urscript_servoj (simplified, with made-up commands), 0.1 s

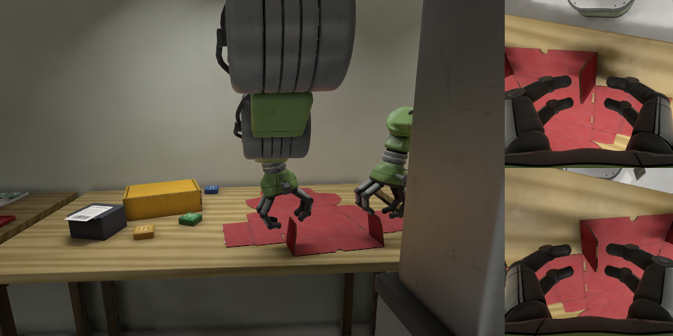R joints 2 -27 78 36 47 -106 -61, 458 -153 75, 0 23 -97, -3 97 23, 45, tips 18 -31 131, 18 31 131, -18 31 131, -18 -31 131. L joints -6 -30 74 44 46 -105 -49, 448 98 76, 2 -23 -97, -4 97 -24, 45, tips 18 30 131, 18 -31 130, -18 -31 131, -18 32 131. Torso joints 775. Base. Camera -296 272 402, 97 -11 -23, -11 -99 -3
right: servoj([0.0373, -0.4766, 1.3603, 0.6311, 0.8202, -1.8485, -1.0664])
right: rq_move(164)
right: set_thumb([0.018, -0.031, 0.131])
right: set_index([0.018, 0.031, 0.131])
right: set_middle([-0.018, 0.031, 0.131])
right: set_ring([-0.018, -0.031, 0.131])
left: servoj([-0.1108, -0.5182, 1.2984, 0.7759, 0.8112, -1.8319, -0.8537])
left: rq_move(163)
left: set_thumb([0.018, 0.030, 0.131])
left: set_index([0.018, -0.031, 0.130])
left: set_middle([-0.018, -0.031, 0.131])
left: set_ring([-0.018, 0.032, 0.131])
set_torso([0.775])
set_base([0.000, 0.000, 0.0000])

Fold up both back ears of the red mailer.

right: servoj([0.0643, -0.4691, 1.3817, 0.6235, 0.8189, -1.8964, -1.0640])
right: rq_move(163)
right: set_index([0.018, 0.030, 0.130])
right: set_middle([-0.018, 0.030, 0.130])
left: servoj([-0.0782, -0.5242, 1.3263, 0.7747, 0.8179, -1.8855, -0.8524])
left: set_thumb([0.019, 0.030, 0.130])
left: set_index([0.018, -0.030, 0.131])
left: set_middle([-0.018, -0.030, 0.131])
left: set_ring([-0.018, 0.031, 0.131])
set_base([0.000, 0.000, 0.0001])
